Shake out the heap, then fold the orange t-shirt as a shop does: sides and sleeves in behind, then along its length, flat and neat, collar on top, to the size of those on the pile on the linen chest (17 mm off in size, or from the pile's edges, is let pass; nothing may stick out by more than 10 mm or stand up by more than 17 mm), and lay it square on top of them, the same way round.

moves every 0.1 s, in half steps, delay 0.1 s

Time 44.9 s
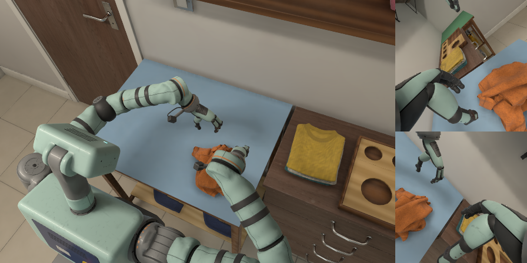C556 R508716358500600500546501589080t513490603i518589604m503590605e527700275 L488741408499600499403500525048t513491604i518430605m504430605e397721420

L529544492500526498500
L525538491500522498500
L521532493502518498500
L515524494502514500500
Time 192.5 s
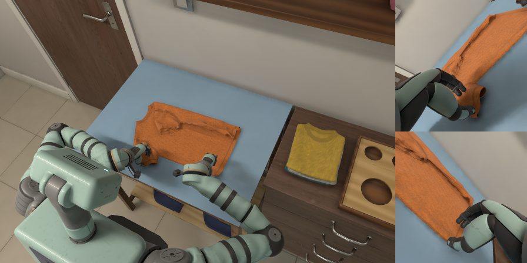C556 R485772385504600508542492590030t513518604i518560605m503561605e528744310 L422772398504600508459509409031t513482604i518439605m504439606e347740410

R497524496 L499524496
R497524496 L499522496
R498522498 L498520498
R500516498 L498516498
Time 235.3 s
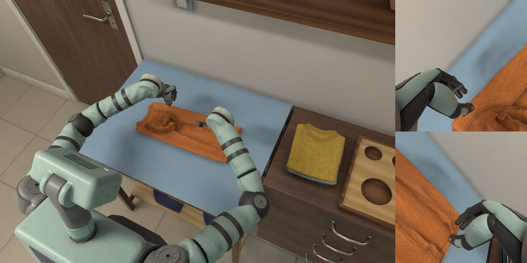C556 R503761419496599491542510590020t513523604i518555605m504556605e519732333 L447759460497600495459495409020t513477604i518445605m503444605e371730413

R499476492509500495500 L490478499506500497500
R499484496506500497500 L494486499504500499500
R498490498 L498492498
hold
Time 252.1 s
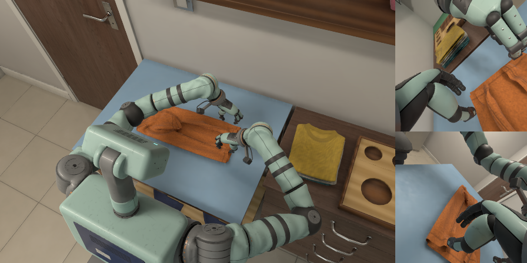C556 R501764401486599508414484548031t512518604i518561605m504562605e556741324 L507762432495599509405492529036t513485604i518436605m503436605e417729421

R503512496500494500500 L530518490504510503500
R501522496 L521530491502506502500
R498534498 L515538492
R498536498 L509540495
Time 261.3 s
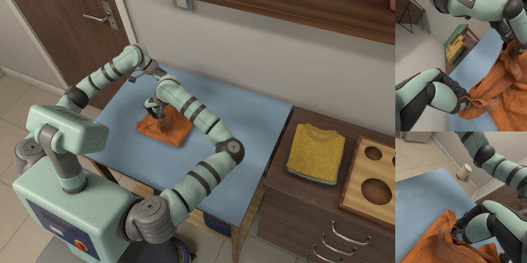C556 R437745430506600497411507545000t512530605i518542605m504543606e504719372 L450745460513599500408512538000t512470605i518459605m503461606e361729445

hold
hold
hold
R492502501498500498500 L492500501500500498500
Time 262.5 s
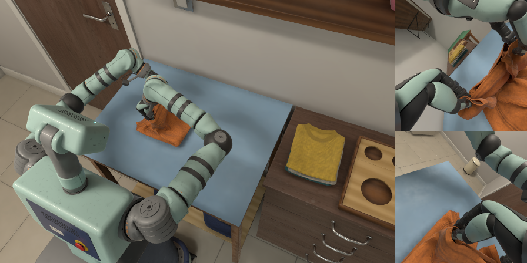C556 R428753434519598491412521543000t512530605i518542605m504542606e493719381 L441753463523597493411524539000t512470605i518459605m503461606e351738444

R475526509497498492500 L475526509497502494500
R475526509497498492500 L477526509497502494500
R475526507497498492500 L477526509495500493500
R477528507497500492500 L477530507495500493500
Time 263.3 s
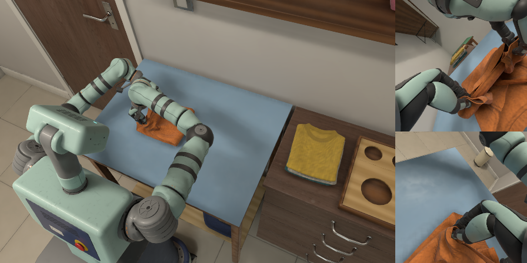C556 R418767438532594485415535539000t512530605i518542605m504542606e478722388 L432767468533593486415536539000t512470605i518459605m503461606e344749439

R492526501497500492500 L492526503495500493500
R494522499499500494500 L494522501497500496500
R496516499499500496500 L496516499498500498500
hold
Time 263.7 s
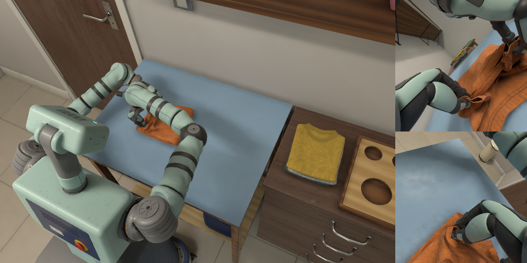C556 R417773439536592483416540538000t512530605i518542605m504542606e475723389 L430773468536592483417540538000t512470605i518459605m503461606e344752438

R500500498500500498500
hold
hold
hold
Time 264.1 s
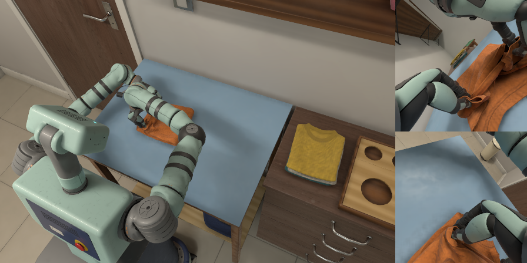C556 R417773439537591483417541538000t512530605i518542605m504542606e473724390 L430773468536592483417540538000t512470605i518459605m503461606e344752437

hold
L501498496500500498500t506463479m502513491
Rt505533483i498481490m500491494 Lt504469484i497519489m501509493
Rt502515493i499497497m500501497 L500496498500500500500t502486494i499504497m500497498
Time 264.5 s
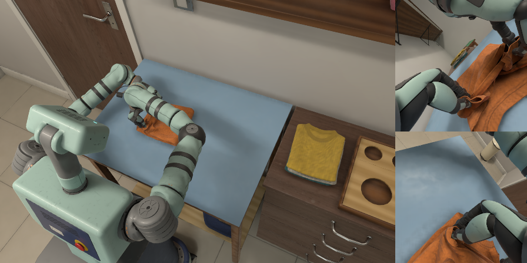C556 R417773439537591483417541538000t512530605i518542605m504542606e473724390 L430774468537591483417541538000t512470605i518459605m503461606e344753437

Rt501498499i500509500m500510500 Lt501502499i500490500m500489499
Rt501494499i500513500m500511500 Lt500506500i500486501m500487500
Rt501492500i500511500m500510501 Lt500508501i499489500m500488500
Ri500506500m500505500 L501496496i499494500m500494500
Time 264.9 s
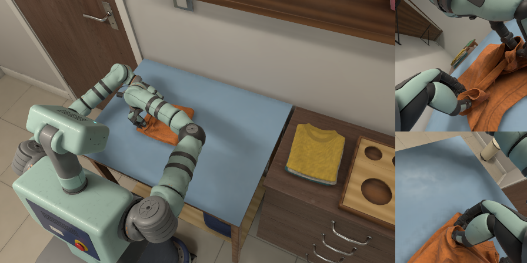C556 R417773439537591483417541538010t512528604i518552605m503551605e473724390 L430773468537591483417541538010t513472604i518448606m503449605e344752437

Rt500498500i500501500m500501500 Lt500502500i500500499m500499500
Ri500499500 Li500501500
hold
Ri500499500
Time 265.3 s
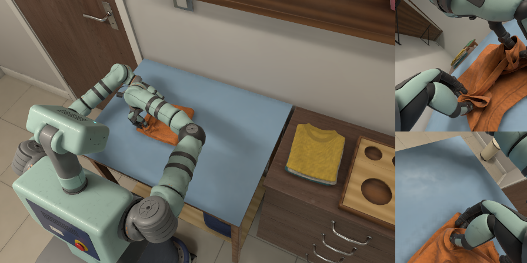C556 R417773439537591483417541538017t512525604i517554605m503554605e473724390 L430773468537591483417541538016t513475604i518446605m503446605e344753437

hold
hold
R498496500 L496498499
R492498501 L492500501
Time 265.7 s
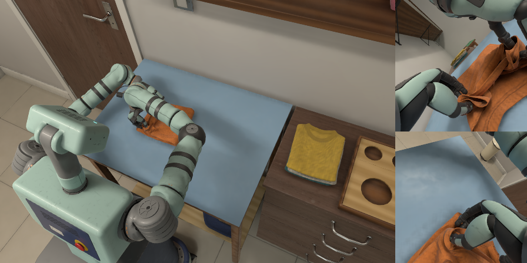C556 R416773439537591483417541538016t512525604i517554605m503554605e473723390 L430774469537591483417541538016t513475604i518446605m503446605e344753437

R485500504 L487500504
R483500506t500501500i500499500 L481500506
R479498509502500502500t501505499i500496499m500498499 L477498509
R472496510503500504500t501509498i500494498m500497499 L474496511502500502500
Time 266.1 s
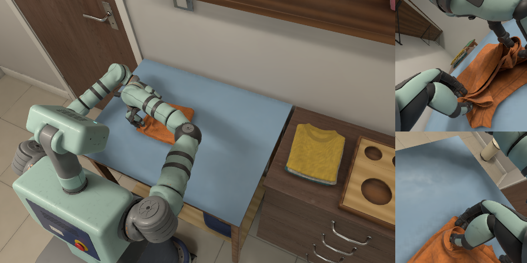C556 R412774441537591483417540538014t513526604i517552605m503553605e469724391 L426774471537591483417541538016t513475604i518446605m503446605e342752437

R472492510503502506500m500497499 L473494508503500504500
R477492509503502506500t500496501i500503501m500501501 L475494507503500506500
R481486506507502509500 L477488507503500508500
R485478504508504513500 L479480507505500511500
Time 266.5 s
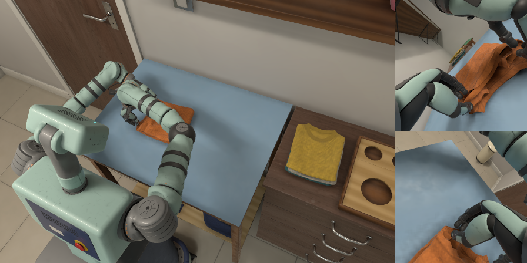C556 R407773444533593485415536539009t513530603i517551604m503552605e465724392 L421774473534593485415537539016t513475604i518446605m503446605e339751438

R488472502508504515500m500501500 L483474506506500513500
R490468503506504515500 L485468504506500513500
R492466499506506513500 L486466502505500511500
R497466496508508513500 L488466502505500511500
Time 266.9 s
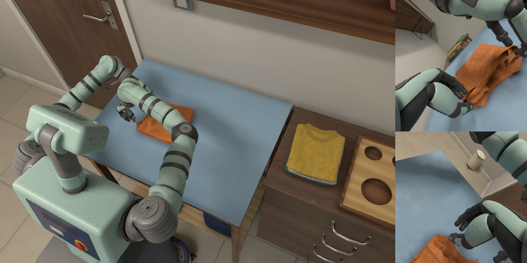C556 R404767445522597489414525544015t513525604i517553605m503553605e467724391 L416768475525596489413528540016t513475604i518446605m503446605e337746440

R499466494508512513500 L490468501505500511500
R503468492507516511500 L492470501503502508500
R506470489507518509500 L492468501503500508500
R506470487507518511500 L494468499505500509500
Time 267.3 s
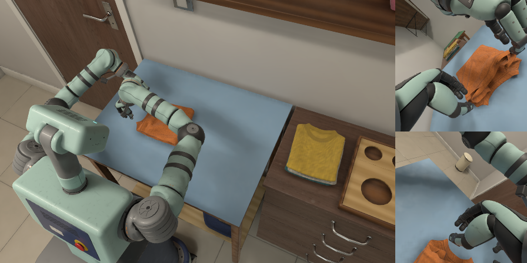C556 R404761444513599493417514554015t513525604i517553605m503553605e473723390 L414762476518598491411520541016t513475604i518446605m503446605e336740442

R508468485507518511500 L494470499505500509500
R510468485507518509500 L496468499503500508500
R512472485507516509500 L498470500503500506500
R512474483505514509500 L498474498503500506500
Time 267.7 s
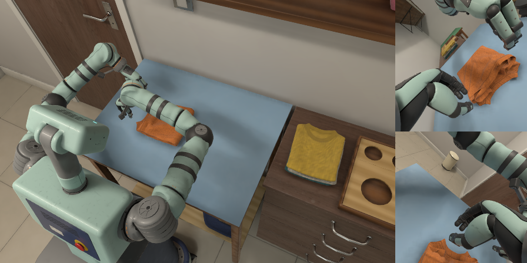C556 R405755442505600497425505565015t513525604i517553605m503553605e480721388 L412756476512599494410513541016t513475604i518446605m503446605e335735444

R510478485503512506500 L499480496503500504500
R508484489503508504500 L500482498501500504500
R505490493502504502500 L500488498
hold
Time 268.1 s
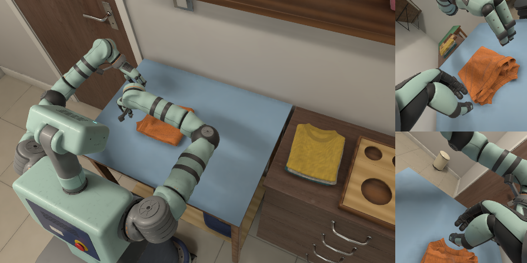C556 R407751440500600500430500571015t513525604i517553605m503553605e485720385 L412752477508600496409509541016t513475604i518446605m503446605e336732445

hold
R501496496
B498504497
L501496496502500500500 B494512491
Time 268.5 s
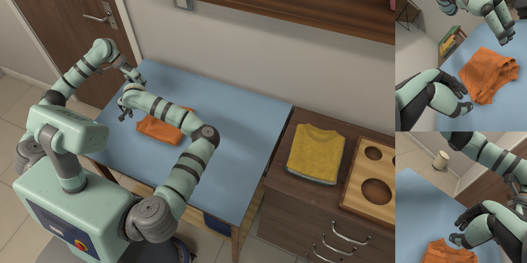C556 R407751440500600500430500571015t513525604i517553605m503553605e485720385 L412752477508600496409509542016t513475604i518446605m503446605e336731445

B490522483
B486531475
B482539469
L494498499 B478547463
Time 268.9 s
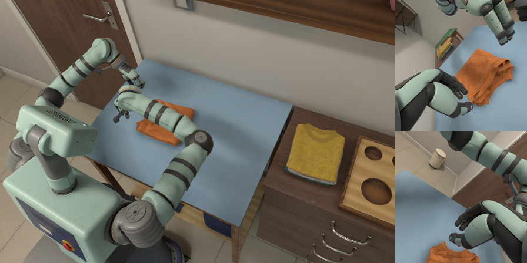C556 R401751438500600500435500576015t513525604i517553605m503553605e475720379 L409752475508600496413509548016t513475604i518446605m503446605e330731449

B476553459
B475556455
B474559453
B473560453
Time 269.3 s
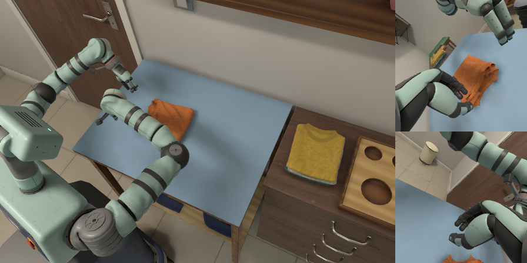C556 R390751438500600500446500584015t513525604i517553605m503553605e455720368 L402752473507600495420509560016t513475604i518446605m503446605e321731458

B474559454
B475556456
B477551459
B479545464
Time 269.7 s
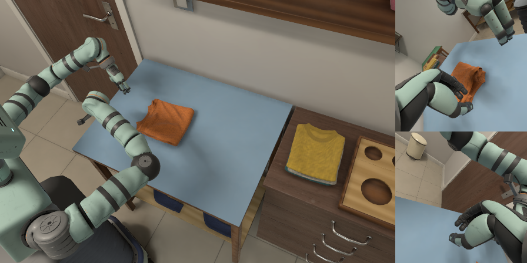C556 R378751439500600500459500591015t513525604i517553605m503553605e433720361 L395752472507600494429509570016t513475604i518446605m503446605e313731468

B483538470
B486530476
B490521484
B495511492
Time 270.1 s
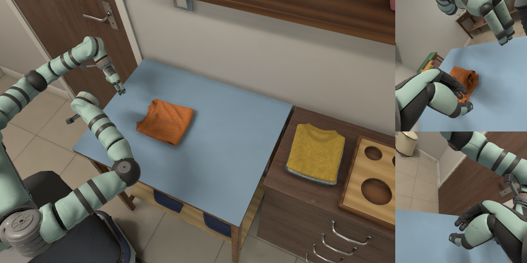C556 R371751440500600500466500594015t513525604i517553605m503553605e421720358 L391752472506600493435509575016t513475604i518446605m503446605e310731474

B499505495
B500509490
B500519481
R492498503500500498500 B499530470
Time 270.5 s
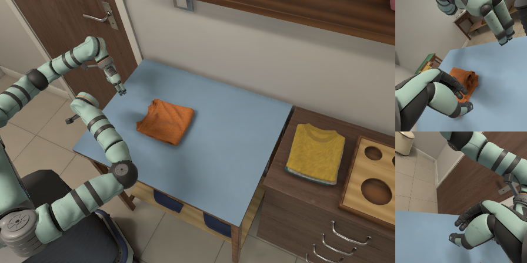C556 R373751440499600501468499595015t513525604i517553605m503553605e419720358 L394752471505600494436508577016t513475604i518446605m503446605e310731476

B499539461
B500547453
B501554445
B501559439
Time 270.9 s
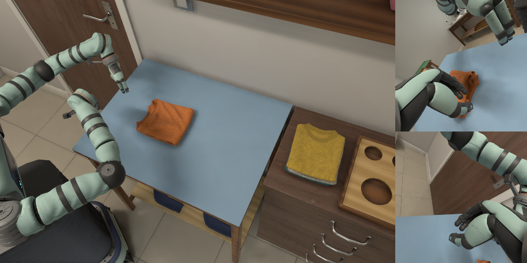C556 R373751447500600501483500598015t513525604i517553605m503553605e407720358 L398752474505600493449509585016t513475604i518446605m503446605e318731492

B501563436
R498496500 B501566434
B501567433
B501566433
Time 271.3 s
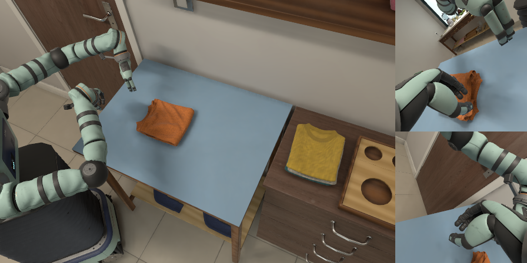C556 R377751455500600500503500600015t513525604i517553605m503553605e392720360 L407752476503600492467509594016t513475604i518446605m503446605e331731509

B501563436
B501559440
B501553446
B500546453
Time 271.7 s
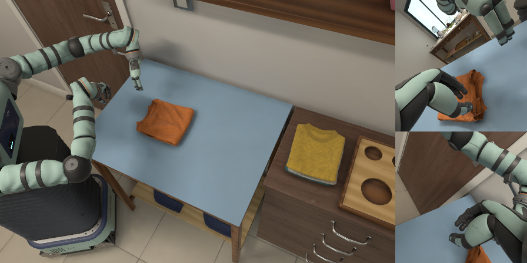C556 R381751461500600500522500598015t513525604i517553605m503553605e379720365 L415752477501600491485509598016t513475604i518446605m503446605e347731523

B500539461
B500530470
B499519480
B499509491
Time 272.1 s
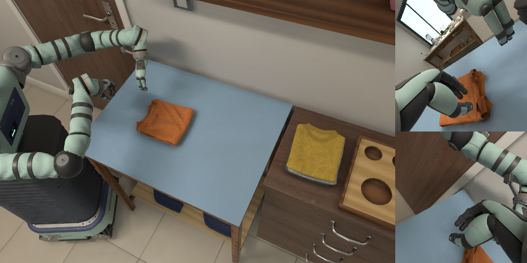C556 R384751464500600500530500595015t513525604i517553605m503553605e373720368 L419752477501600491494509599016t513475604i518446605m503446605e355731528

hold
hold
hold
hold
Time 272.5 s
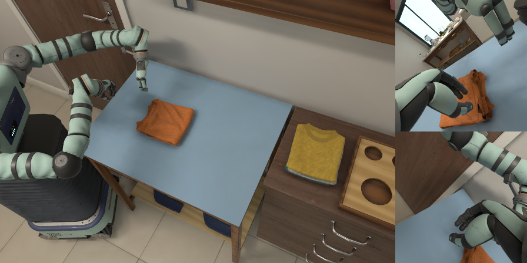C556 R384751463500600500531500595015t513525604i517553605m503553605e372720369 L419752476501600491495509600016t513475604i518446605m503446605e356731529

hold
hold
hold
R499496492502504500500t500499500i500502500m500502500 L498496498500498500500t500502500i500498500m500498500
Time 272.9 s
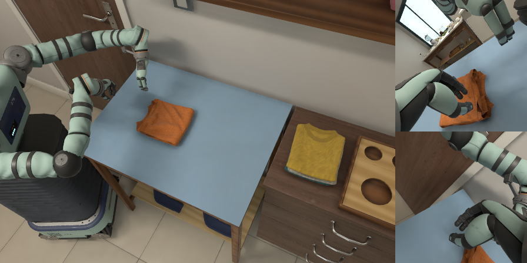C556 R384751464500600500531500595015t513525604i517553605m503553605e372720369 L419752476501600491495509599016t513475604i518446605m503446605e356731529

R501496490502508500500t500493500i500507500m500507500 L498496498500494502500t500507500i500493500m500493500
R504498488502512500500t500488500i500513500m500512500 L498498500500492502500t500513500i500488500m500487500
R506498487504516501500t500484500i500516500m500516500 L500498500500492502500t500516500i500484500m500484500
R506498483504518501500t500487500i500512500 L500498500498490502500
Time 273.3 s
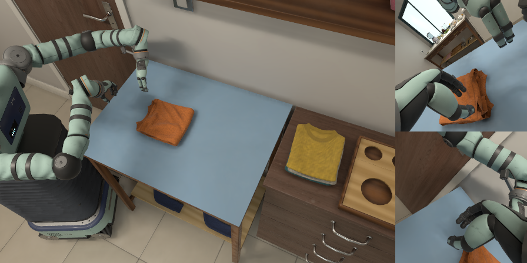C556 R385751462500600502540498592037t513515604i518565605m503565605e372720367 L420752477499600491490509599039t513486604i518435606m503434605e356731530

R507498481504518503500i500507500m500507500 L500498498497488504500
R509498481504522503500 L500500498499486504500
R511498479506524501500 L500500500499484504500
R511498477506526501500 L500500500497482504500
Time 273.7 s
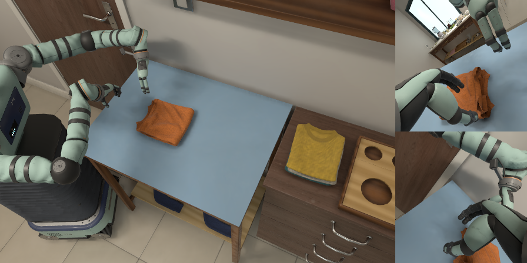C556 R388751458499600506554495584052t513507604i518572605m503572605e371720362 L420753477497599489479510597052t512493604i518428605m503428605e354732531

R511500475506528503500 L500500498497482504500
R513500478506530503500 L500500498497482504500
R513500478506530501500 L502500498497482506500
R513500478506530501500 L502502498497482506500
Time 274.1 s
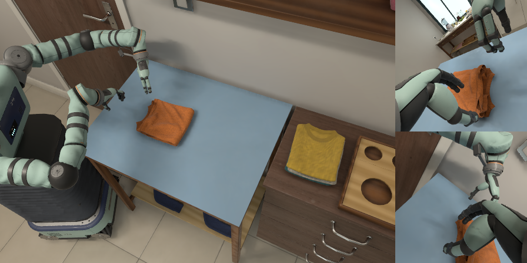C556 R391752453500599510572493569052t513507604i518572605m503572605e371720358 L421754477495599487465511593052t512493604i518428605m503428605e353733533

R513502480506530503500 L500502498499482504500
R513502482506530503500 L500502498499482504500
R515500482506528501500 L500502498497480504500
R514502484506528501500 L500502498497480506500
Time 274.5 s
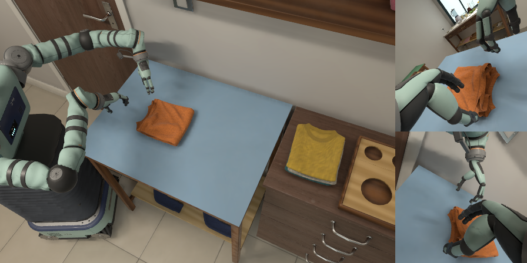C556 R395753449501599515586492551052t513507604i518572605m503572605e371720356 L421755476494599485451511587052t512493604i518428605m503428605e351734535

R514502484506530501500 L501502496497482506500
R514504484504530501500 L501504496498482502500
R514504486502530498500 L501504496498482500500
R516504488502530498500 L499502494498482500500
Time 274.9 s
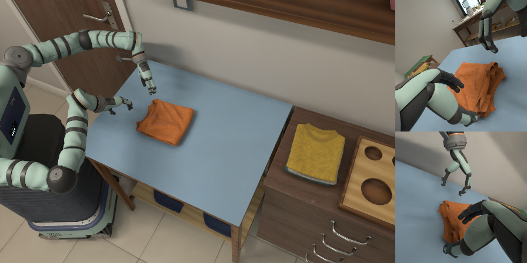C556 R398754447504598518594491533052t513507604i518572605m503572605e371720356 L422756476494598482441511580052t512493604i518428605m503428605e350734536

R520504489502530498500 L499502494498480500500
R520506489502530498500 L501504494498480500500
R520508489503530496500 L501506492498480500500
R519510490503530496500 L499506490498480500500
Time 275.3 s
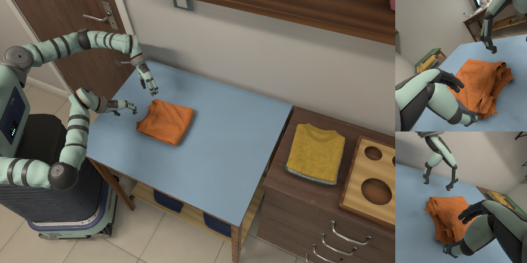C556 R403756444509598518599489510052t513507604i518572605m503572605e371720359 L423758475496598480430512570052t512493604i518428605m503428605e348735537

R519512490502530498500 L499506490498482500500
R517512492502530498500 L499506492498482502500
R515512494501530496500 L499508494496480501500
R511514493501530496500 L499508494496480499500
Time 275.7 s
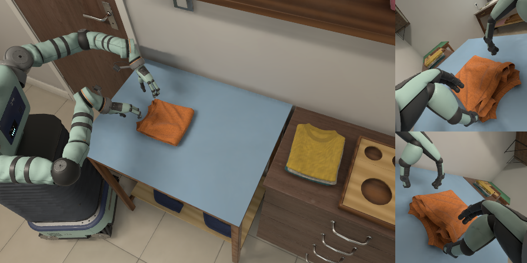C556 R408759443515597517598487486052t513507604i518572605m503572605e371721363 L423760473499597477420512558052t512493604i518428605m503428605e347736538

R509514495502530498500 L499508494498482500500
R504516497502528498500 L499510496498484500500
R502518498502522498500 L498514498498486500500
R498520500500512498500 L498520498500490500500
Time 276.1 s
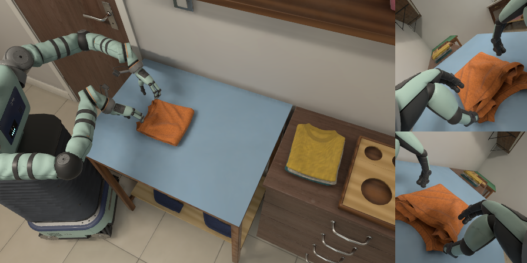C556 R410763442520597514593486465052t513507604i518572605m503572605e371722369 L423763473502597475413514547052t512493604i518428605m503428605e345738539

R498524498 L496524497
R496528497500502500500 L496526497
R496528497 L498528498
R498524498 L498526498
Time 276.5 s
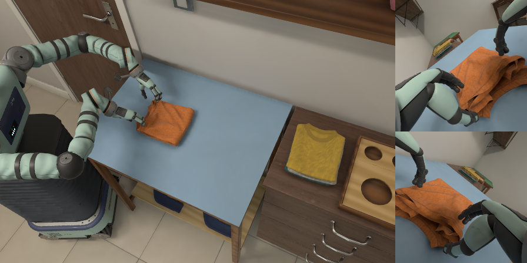C556 R410770442521597514591486461052t513507604i518572605m503572605e371727371 L423770472502597475411513544052t512493604i518428605m503428605e344742538

R498522498 L498524500
R496520497 L498520500
R496518499 L498516498
R498516500 L496514497
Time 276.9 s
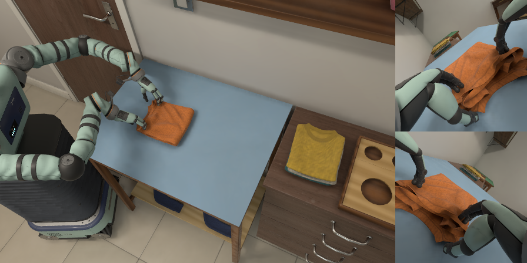C556 R410776442521597513591486462052t513507604i518572605m503572605e370730371 L423776473503597476411513544052t512493604i518428605m503428605e343744538

R498512498 L496512497
R498508498 L498510498
R498506498 L498508498
R498504498
